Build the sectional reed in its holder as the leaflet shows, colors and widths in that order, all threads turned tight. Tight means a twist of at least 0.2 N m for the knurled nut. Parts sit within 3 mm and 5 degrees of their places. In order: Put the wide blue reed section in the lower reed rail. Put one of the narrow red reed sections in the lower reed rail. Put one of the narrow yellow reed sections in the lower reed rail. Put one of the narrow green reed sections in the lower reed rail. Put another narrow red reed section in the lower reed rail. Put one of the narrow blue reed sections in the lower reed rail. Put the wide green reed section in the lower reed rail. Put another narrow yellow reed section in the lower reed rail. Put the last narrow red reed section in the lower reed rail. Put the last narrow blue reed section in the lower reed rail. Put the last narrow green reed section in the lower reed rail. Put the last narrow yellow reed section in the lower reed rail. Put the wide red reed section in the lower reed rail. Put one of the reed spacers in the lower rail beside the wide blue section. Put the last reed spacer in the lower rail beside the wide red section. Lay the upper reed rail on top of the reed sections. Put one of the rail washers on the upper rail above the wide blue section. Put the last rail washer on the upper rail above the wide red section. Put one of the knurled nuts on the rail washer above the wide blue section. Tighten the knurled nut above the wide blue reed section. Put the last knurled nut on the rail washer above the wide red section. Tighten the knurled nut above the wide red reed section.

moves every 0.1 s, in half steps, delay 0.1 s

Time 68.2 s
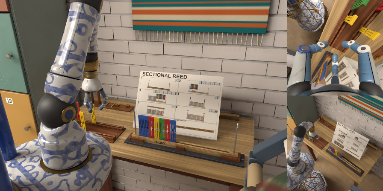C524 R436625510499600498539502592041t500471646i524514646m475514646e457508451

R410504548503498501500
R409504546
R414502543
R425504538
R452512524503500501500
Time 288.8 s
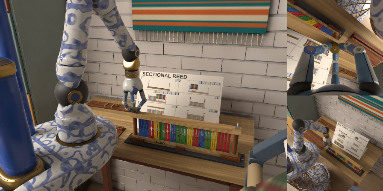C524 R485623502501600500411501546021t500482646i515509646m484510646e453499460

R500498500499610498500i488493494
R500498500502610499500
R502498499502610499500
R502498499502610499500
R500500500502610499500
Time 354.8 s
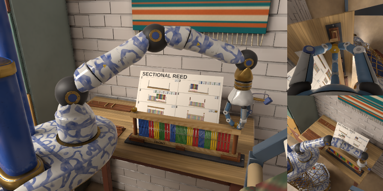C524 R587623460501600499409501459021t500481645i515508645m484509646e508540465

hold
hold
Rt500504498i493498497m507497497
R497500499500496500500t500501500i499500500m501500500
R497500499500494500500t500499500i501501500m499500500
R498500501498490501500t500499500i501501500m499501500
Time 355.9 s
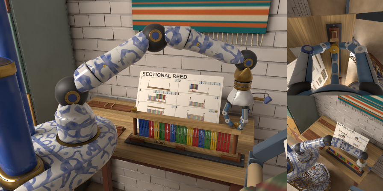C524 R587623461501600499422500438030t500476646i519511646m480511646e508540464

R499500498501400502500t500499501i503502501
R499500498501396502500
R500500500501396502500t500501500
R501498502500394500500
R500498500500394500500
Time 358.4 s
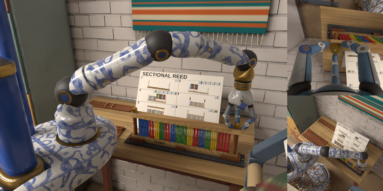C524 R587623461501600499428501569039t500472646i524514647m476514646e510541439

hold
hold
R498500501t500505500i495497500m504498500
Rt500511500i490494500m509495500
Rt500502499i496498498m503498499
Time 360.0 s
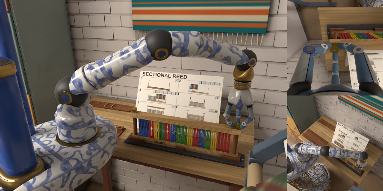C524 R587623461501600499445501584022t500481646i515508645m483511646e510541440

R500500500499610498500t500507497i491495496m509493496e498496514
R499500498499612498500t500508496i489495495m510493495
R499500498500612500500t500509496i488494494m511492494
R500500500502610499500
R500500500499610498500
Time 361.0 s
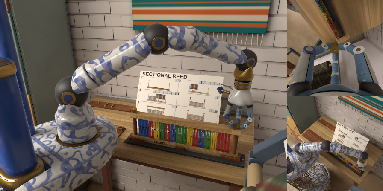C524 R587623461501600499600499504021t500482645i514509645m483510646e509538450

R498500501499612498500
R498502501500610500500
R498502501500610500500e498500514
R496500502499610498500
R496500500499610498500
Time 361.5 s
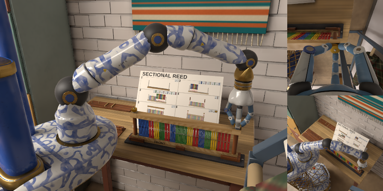C524 R587623461501600499552499414021t500482645i515509645m484511646e509538455

R496502502499612498500
R498502501500612500500
R498500501500610500500
R496500502499610498500
R496502500499608498500
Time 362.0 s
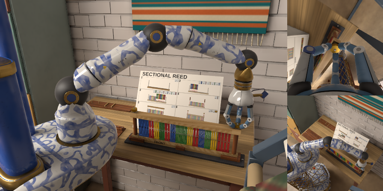C524 R587623461501600499450500413021t500481645i516508645m484511646e508539461

R497502499500592500500
R498500501500568500500
R498500501500538500500i487495494m509491495
hold
hold
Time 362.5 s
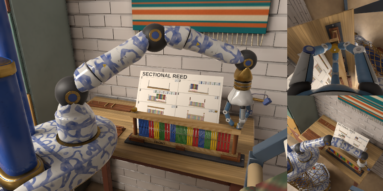C524 R587623461501600499408501461021t500481646i516508645m484510646e508540465

Rt500507497i490497496m507493496
R498500501500498500500t500503499i497499499m502498499
R498500501500494500500t500499500i501500500m500501500
R498500501498490501500t500499500i501501500m499501500
R498502501498480501500t500498500i501501500m498501500
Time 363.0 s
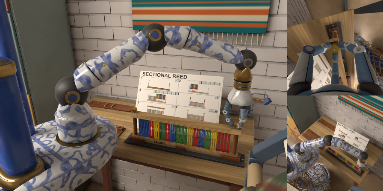C524 R587623461501600499409501458024t500479646i517508646m484510646e508540465

R500502500501466502500t500498500i502501500m498501500
R500500500501446502500t500495500i506504500m495503500
R500498500500428500500t500495500i507504500m494503500
R500498500500412500500i505504500
R499500498501402502500i502502501m497501501
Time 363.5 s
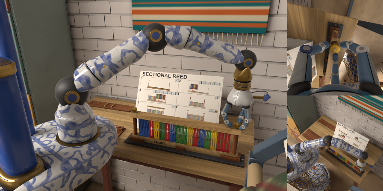C524 R587623461501600499441500420036t500474646i523512646m478513646e508539463

R500500500501398502500
R500500500501396502500
R500498500501398502500e503496472
R500498500501396502500
R502500499501396502500
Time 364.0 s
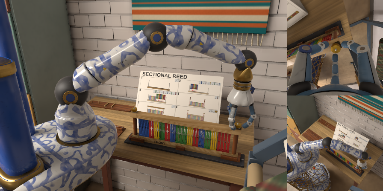C524 R587623461501600499534499406039t500473646i524513647m476514647e508538458

R500500500500400500500
R500500500500414500500
R500498500501434502500
R500500500501462502500
hold
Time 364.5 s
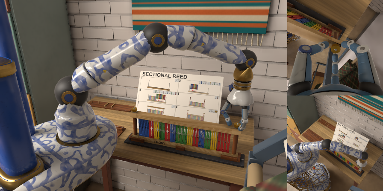C524 R587623461501600499591499458039t500473646i524513647m476514647e509538453

hold
R502498499t500502501i497499500m503498500
R504498500503500501500t500507501i492496500m508495500
R503498501t500504500i497499499m502498499
Rt500508497i490494496m510494496
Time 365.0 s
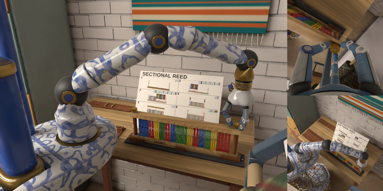C524 R587623461501600500592500460030t500477647i520512647m480511647e509538452

Rt500503500i498499500m502499500
Rt500504501i498498501m500500501
Rt500504498i495497498m506497497
R500500500500504500500t500513493i483490490m518490490
R500500500500518500500t500520487i474485481m527484481
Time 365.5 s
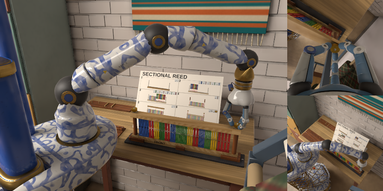C524 R587623461500600500592500460022t500481646i516509646m483510646e509538452

R500498500500532500500t500520489
R500498500500544500500t500514493i481490488m518490489
R500498500500552500500t500513494i481491489m516491491
R500498500500558500500
R500498500500560500500m516490490
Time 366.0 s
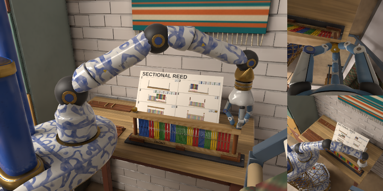C524 R587623461500600501570500429020t500482645i516508645m486509645e509539454

R500498500500558500500
R499498498500554500500
R500498500500548500500t500515492i478492487m517488489
R502498499500540500500t500517491i475491485m519486487
R502498499500524500500t500519489i472490482m521483484
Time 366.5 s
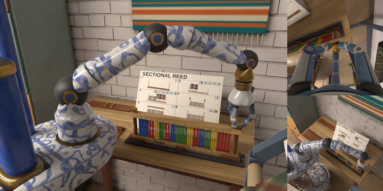C524 R587623461500600501526501404020t500482645i517507645m486510645e509539457

Rt500520488i471489481m522483483
Rt500520489
Ri471490481m522482483
R500498500500504500500
R500498500498518501500
R500498500498534501500
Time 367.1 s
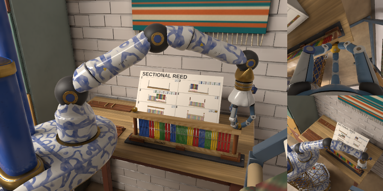C524 R587623461500600501517501401020t500482645i516507645m486510645e509539457

R500498500500548500500
R499498498500556500500
R498498501500560500500i470492481m521480483
R498498501500562500500
R498498501500562500500i469496482m519477483
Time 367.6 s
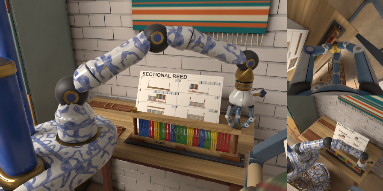C524 R587623461500600501468501405019t500483645i517504644m487513645e509539460

R498498501498558501500
R498496501498552501500t501518490i469498482m519475483
R500496500500542500500
R498498501500526500500t501518490i468500482m518474482
R498498501
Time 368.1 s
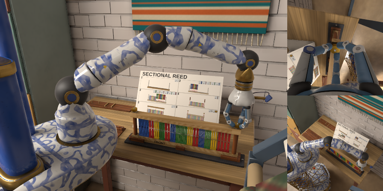C524 R587623461500600501429501430019t500483645i516504644m487513645e509540462

Rt501518490i468501482m518472482
hold
Rt501514493i474499486m517479486
Rt500505498i492499497m506493497
R498498501500498500500t500499500i500501500m500501500
R498498501500494500500t500499500i501501500m499500500
R500498500500490500500t500498500i500502500m498500500
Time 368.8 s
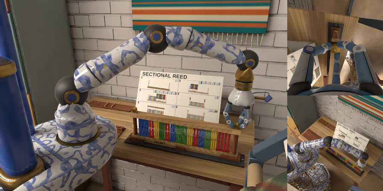C524 R587623461500600501429501430022t500481645i518504645m487515645e509540463

R500498500500480500500t500498500i500502500m497500500
R498500501500468500500t500494500i504505500m494501500
R498500501499448498500t500494501i505508501m492500501
R499498498501434497500t500495501i505509501
R500498500502446499500t500497501i503505501m495499501
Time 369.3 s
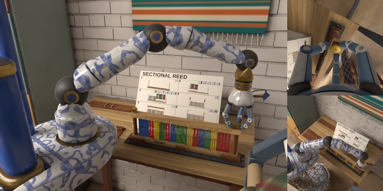C524 R587623461501600500456501410034t500475646i522510645m480515646e508540462

R500500500500462500500t500498501i501502501
R500500500500456500500e502500484
R500500500500448500500t500499500m499500500
R500498500500466500500
hold
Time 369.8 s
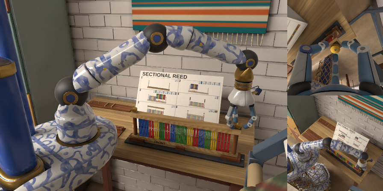C524 R587623461501600501500501400039t500473647i524514647m476514646e508539458

R500500500
hold
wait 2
Rt500505500i495497500m504497500
R500498500501500497500t500511500i490495500m509494500
Rt500503499i495498498m504497498
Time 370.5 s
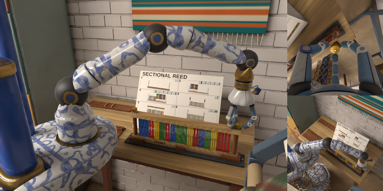C524 R587623461501600501501501400035t500475646i522512647m478513646e509539458

Rt500511496i485492493m514492494
Rt500503500i499500500m503499500
R500500500t500498501i502501501m498501501
Rt500506497i490494495m509495495
R500502500500502500500t500515491i478487486m521487486
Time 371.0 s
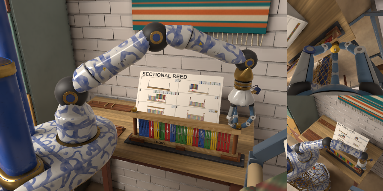C524 R587623461502600501501501400025t500480646i517511646m482510646e508538458

R500500500500512500500t500521488i473484481m527484481
R500498500500524500500i475485483m525485483
R500498500500534500500
R500498500500538500500m522484484
R500498500500534500500i474488483
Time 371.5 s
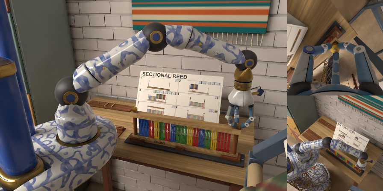C524 R587623461502600501481501402019t500482645i516507645m488511644e508538459

R502498499500530500500i472489482m519482485
R502498499500520500500i471490482m517481485
Ri470491482m516479486
hold
Ri470493482m515478486
R502498499500502500500m515477485
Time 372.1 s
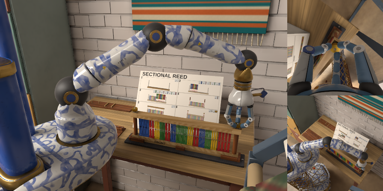C524 R587623461502600501464502407020t500482645i518505645m489512644e508538460

R502498499500510500500
R499498498500518500500i470493482m515476485
R499498498501524502500
R500498500501526502500
R502498499500526500500t501520489i469494482m515475485
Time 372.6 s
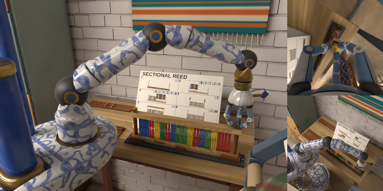C524 R587623461502600501454502411019t500481645i517506645m488511644e508539460

R500500500500524500500
hold
R502500499500506500500t501520489m515474484
hold
hold
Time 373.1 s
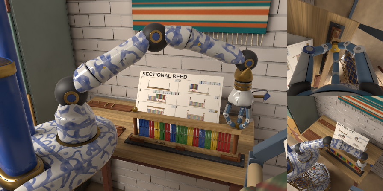C524 R587623461502600501442502419020t500482645i517507645m487510645e508539461

R500498500t500509495i484494492m511492493
Rt500499501i500498500m505508501
Rt500498501i501499500m503508501
Rt500497500i500500499m502507500
Rt500497499i500500499m500504499
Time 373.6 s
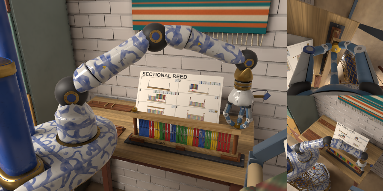C524 R587623461502600501441502419022t500481645i519508646m483507646e508539461

Rt500497499i501501499m500504499
Rt500490501i508506500m491507500
Rt500485502i513510501m483511501
Rt500487502m485507502
Rt500492501i508506501
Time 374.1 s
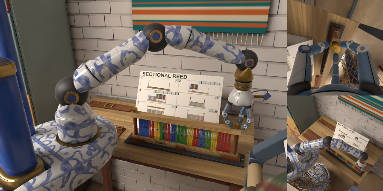C524 R587623461502600501441502420041t500471646i525512645m476516645e508539461

hold
Rt500498500m499500500
hold
Ri500501500
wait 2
R500494500
R500482500
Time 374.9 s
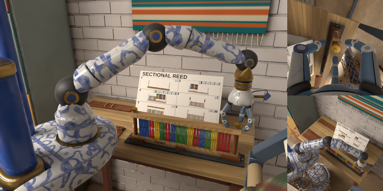C524 R587623461502600501441502419060t500462647i533519646m467519647e508539461

R497466499
R495452498
R479444498
R457444497
R441446496
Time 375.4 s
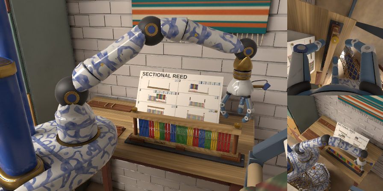C524 R584611461502600501441502419060t500462647i533519646m467519647e505534461

R438450493
R447460494
R461472496
R478486499
R493496499
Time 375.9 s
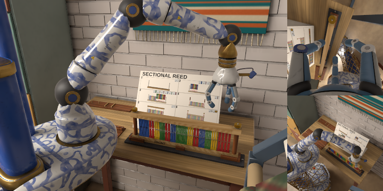C524 R570601459502600502441503419060t500462647i533519646m467519647e491518461

hold
hold
hold
hold
hold
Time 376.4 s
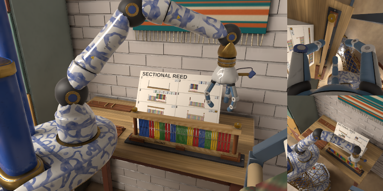C524 R570601459502600501441502419060t500462647i533519646m467519647e490518461

hold
hold
hold
hold
hold
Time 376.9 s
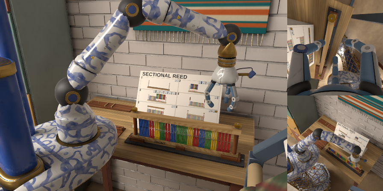C524 R570601459502600501441502420060t500462647i533519646m467519647e490518461

done
